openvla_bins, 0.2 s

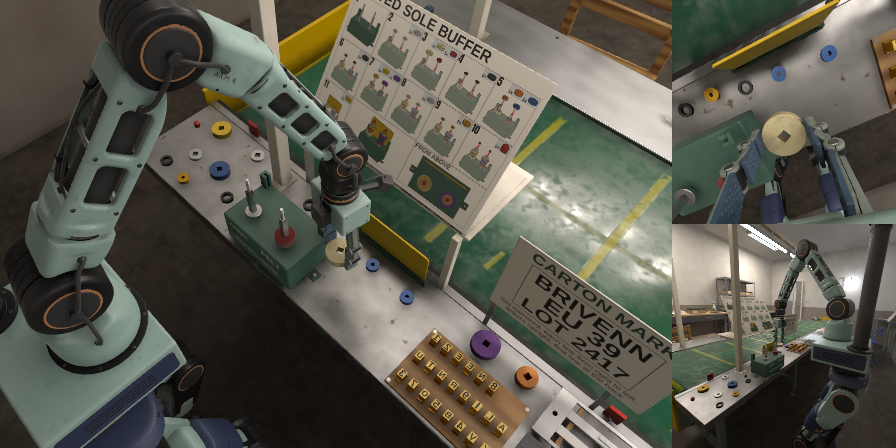R 9 46 1089, 1 56 83, 57 67 -46, 56. Base. Camera 1060, 0 -57 -82

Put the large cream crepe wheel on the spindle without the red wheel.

114 100 110 129 135 140 86 128 128 128
